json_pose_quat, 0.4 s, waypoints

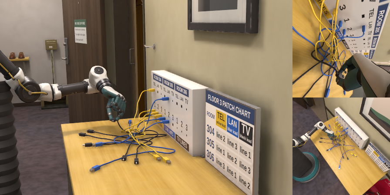R 522 -308 91, -37 -50 -79, 80 -60 0, 3, tips 15 34 124, 16 59 125, 7 45 62, -10 42 56, -22 42 51. Base. Camera -9 -1867 496, 39 90 -19, 91 -40 -2
{"arm": {"position": [0.522, -0.308, 0.091], "rotation": [0.148, 0.844, 0.424, -0.292], "gripper": 0.003, "thumb": [0.015, 0.034, 0.124], "index": [0.016, 0.059, 0.125], "middle": [0.007, 0.045, 0.062], "ring": [-0.010, 0.042, 0.056], "little": [-0.022, 0.042, 0.051]}, "base": [0.000, 0.000, 0.000]}

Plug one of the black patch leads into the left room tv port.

{"arm": {"position": [0.525, -0.305, 0.090], "rotation": [0.146, 0.844, 0.425, -0.293], "gripper": 0.000, "thumb": [0.016, 0.045, 0.120], "index": [0.018, 0.049, 0.121], "ring": [-0.010, 0.042, 0.057]}, "base": [0.021, -0.043, 0.103]}
